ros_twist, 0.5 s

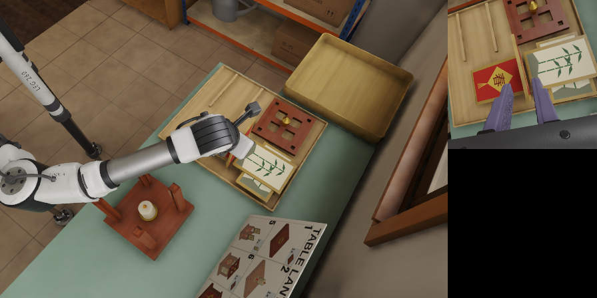R 709 501 208, -18 50 -85, 97 26 -5, 25. Base. Camera 960 225 875, -33 31 -89, 62 78 4

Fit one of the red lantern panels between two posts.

twist: {linear: {x: -0.007, y: 0.030, z: -0.033}, angular: {x: -0.05, y: 0.03, z: 0.07}}
gripper: {position: 0.025}
cmd_vel: {linear: {x: 0.000, y: 0.000}, angular: {z: 0.000}}
